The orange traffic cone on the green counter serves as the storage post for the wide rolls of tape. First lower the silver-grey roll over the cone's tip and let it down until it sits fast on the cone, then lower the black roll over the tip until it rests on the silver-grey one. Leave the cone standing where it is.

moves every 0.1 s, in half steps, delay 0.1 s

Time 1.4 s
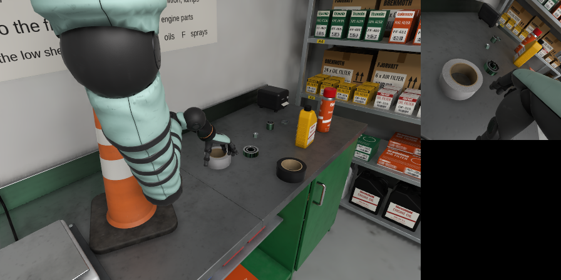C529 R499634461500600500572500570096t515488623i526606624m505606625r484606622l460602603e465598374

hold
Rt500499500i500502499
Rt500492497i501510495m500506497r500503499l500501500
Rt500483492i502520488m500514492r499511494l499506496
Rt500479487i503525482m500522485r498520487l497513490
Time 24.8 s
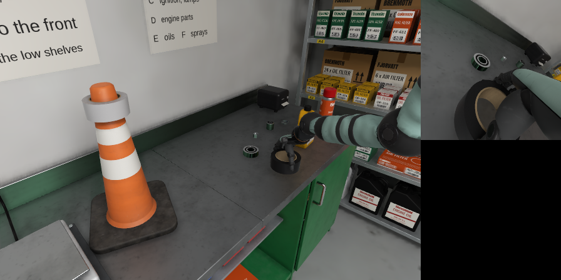C529 R562636463500600500476500597096t517488623i527613620m505612624r484606621l461599604e591559360

R419430494500484500500
R416432493500484500500t496519502i498473507r501493502
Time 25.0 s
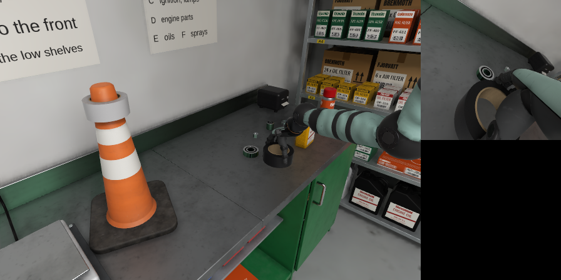C529 R553629462500600500470500596096t516488622i527613620m505612624r484606621l461599604e589559360

R416432493500484500500
R416434489498484501500
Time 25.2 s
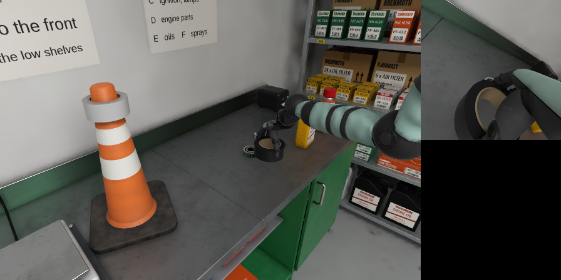C529 R544621461500600500464500593096t515488622i527613620m505612624r484606621l461599604e586559361

R417434488498484501500
R416434486500484500500
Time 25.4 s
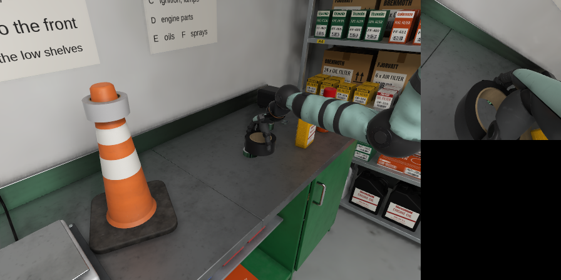C529 R535614460500600500459500591096t515487622i527612621m505612624r484606621l461599604e583558362

R416434486500484500500t497518502i498475507
R416434486500484500500
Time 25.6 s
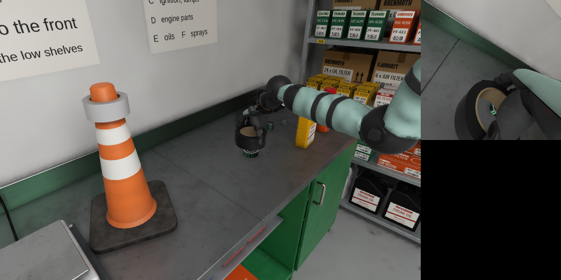C529 R525606458500600500453500588096t515487622i527612621m505612624r484606621l461599604e580556364

R417432488501484502500
R418432485501484502500
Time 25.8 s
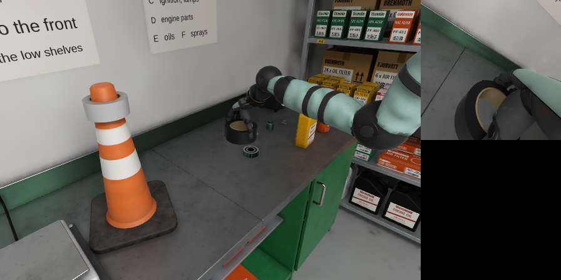C529 R516599457500600501448500585096t514487622i527613621m505612624r484606621l461599604e576555366

R421432486501486502500
R419430487501488502500t498517502i498474507
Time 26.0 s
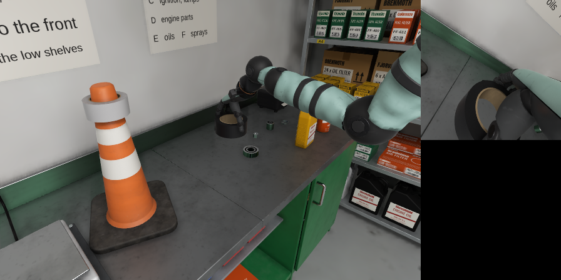C529 R507592455500600501443499582096t514487622i527613621m505612624r484606621l461599604e571552368

R419428487501488502500
R421428486501486502500
